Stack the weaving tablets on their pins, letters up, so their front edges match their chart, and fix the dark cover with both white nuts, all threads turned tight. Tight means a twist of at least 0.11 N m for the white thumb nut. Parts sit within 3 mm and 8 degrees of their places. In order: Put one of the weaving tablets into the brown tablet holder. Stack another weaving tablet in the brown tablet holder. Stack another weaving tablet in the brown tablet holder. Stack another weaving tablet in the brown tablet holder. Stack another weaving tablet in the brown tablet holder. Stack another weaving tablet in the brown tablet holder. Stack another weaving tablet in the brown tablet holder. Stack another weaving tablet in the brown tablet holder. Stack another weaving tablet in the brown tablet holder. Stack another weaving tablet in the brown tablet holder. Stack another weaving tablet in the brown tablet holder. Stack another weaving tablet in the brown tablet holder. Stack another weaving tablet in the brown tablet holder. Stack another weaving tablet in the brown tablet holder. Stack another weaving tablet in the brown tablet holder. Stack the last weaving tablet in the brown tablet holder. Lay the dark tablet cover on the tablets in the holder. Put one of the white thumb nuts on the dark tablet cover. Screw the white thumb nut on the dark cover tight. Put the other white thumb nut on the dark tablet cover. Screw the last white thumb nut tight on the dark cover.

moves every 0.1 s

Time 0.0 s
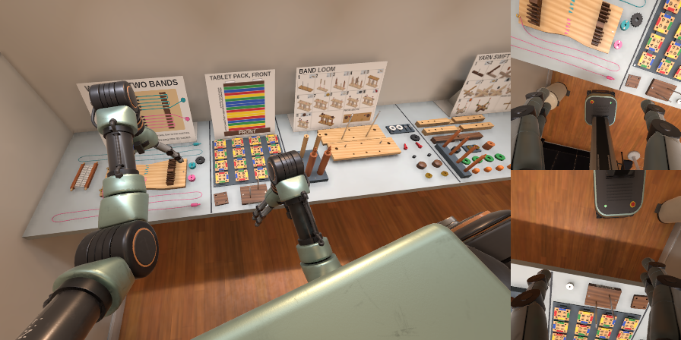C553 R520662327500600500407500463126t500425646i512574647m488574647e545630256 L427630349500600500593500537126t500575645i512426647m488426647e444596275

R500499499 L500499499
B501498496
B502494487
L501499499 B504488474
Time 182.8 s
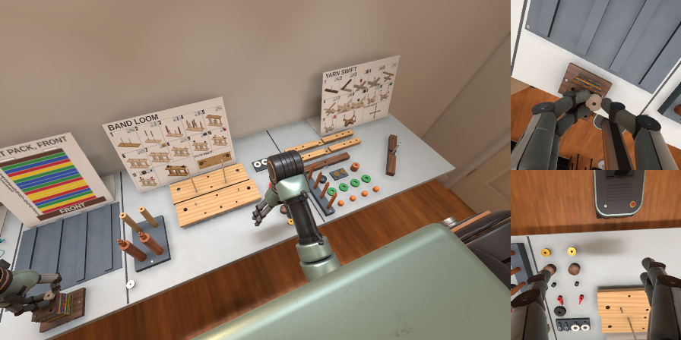C553 R520662328500600500407500463126t500425646i512574647m488574647e545630257 L361670271501600500578499563014t500515645i512484646m488485646e393610198

L501499499500560500500t500495498i500504499
L501498499500559500500
L501498499500559500500t500494498
L501499499501559500500
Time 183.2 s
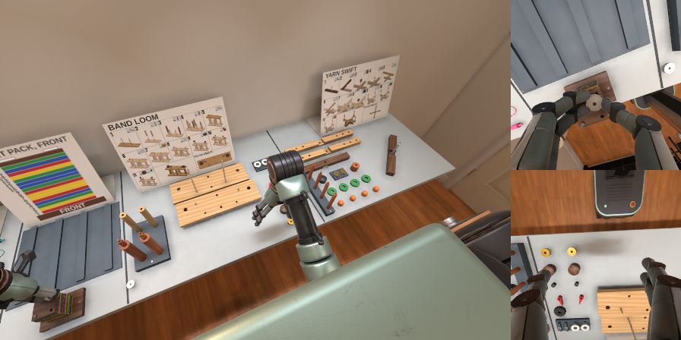C553 R520662328500600500407500463126t500425646i512574647m488574647e545630257 L361671271501600500599499485014t500516645i512484646m488485646e393610198

L501499499500560500500
L501498499500559500500t500492497i500505498
L501498500500560500500t500493498i500504499m500504499
L501499500501560500500
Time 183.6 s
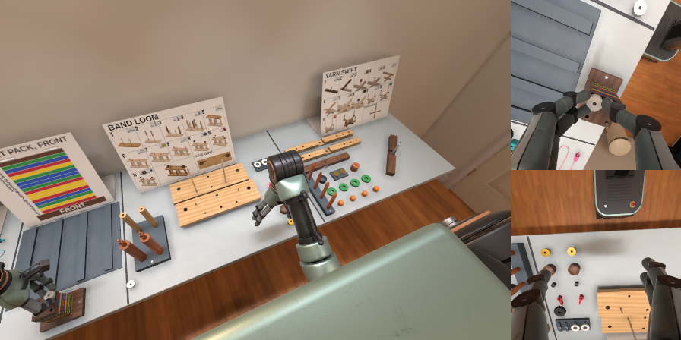C553 R520662328500600500407500463126t500425646i512574647m488574647e546630257 L361671271500600499555499417014t500516645i512484646m488485646e393610198

L501499500501561500500
L501498500500560500500t500491496i500505498m500505498
L501499500500560500500m500506498
L501499500500559500500t500491496
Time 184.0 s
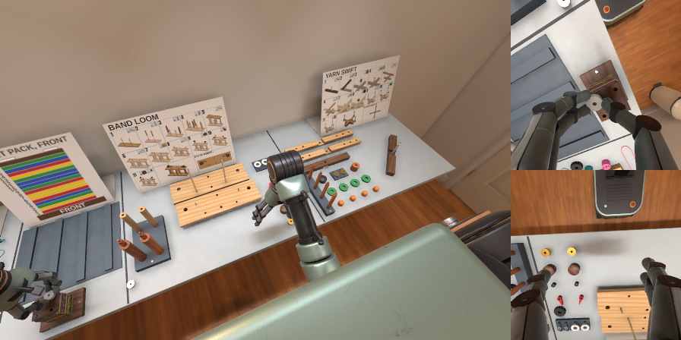C553 R520662328500600500407500463126t500425646i512574647m488574647e546630257 L361671271500600500475500403014t500516645i512485646m488486646e393610198

L501498500500560500500
L501498500500559500500t500490496i500506498
L501499501500560500500m500506498
L502499501500560500500
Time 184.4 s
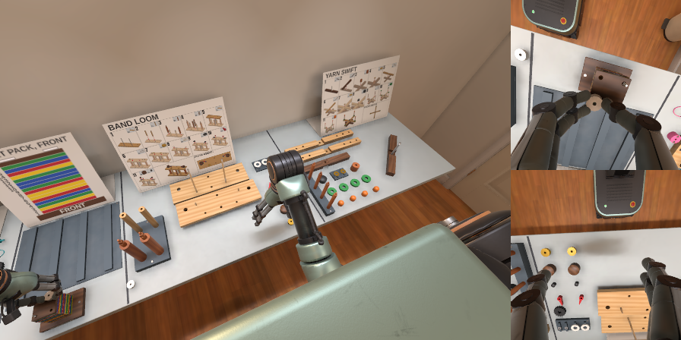C553 R520662328500600500407500463126t500425646i512574647m488574647e546630257 L361671271500600500411500453013t500516645i512485646m488486646e393610198

L502498501501560500500
L502498501501559500500
L502498500500559500500
L502498500500559501500t500493498i500504499m500505499
